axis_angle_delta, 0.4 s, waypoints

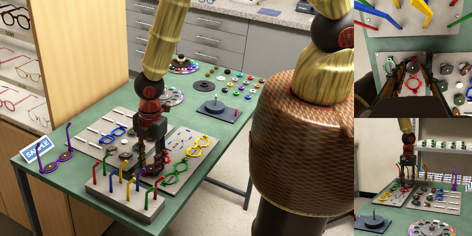R 511 101 27, -1 0 -100, 91 -41 -1, 48. Base. Camera 378 920 754, 6 -83 -55, -100 -9 3

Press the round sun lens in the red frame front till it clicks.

position: 0.0 0.1 0.6; rotation: -0.71 -0.71 -0.03 0.5; gripper: 2.8
base: 0.0 0.0 0.0
